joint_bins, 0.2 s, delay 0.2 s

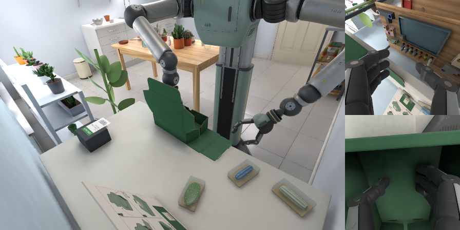R joints 92 9 -123 95 -58 0 0, 463 -30 820, -1 0 -100, -100 8 0, 49, tips 0 -34 145, 23 34 147, 0 32 147, -23 33 146. L joints 55 84 -120 117 10 5 8, 361 279 797, 47 -59 -65, 19 79 -58, 50, tips 0 35 145, 23 -33 147, 0 -33 147, -23 -33 147. Torso joints 770. Base. Camera 999 487 1386, -58 -57 -58, -66 75 -9

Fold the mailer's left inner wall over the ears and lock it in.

128 128 128 128 128 128 128 111 128 128 128 128 127 128 128 128 128 128 129 128 123 112 133 110 137 123 138 101 128 128 128 128 128 128 128 128 128 128 128 128 128 128 128 128
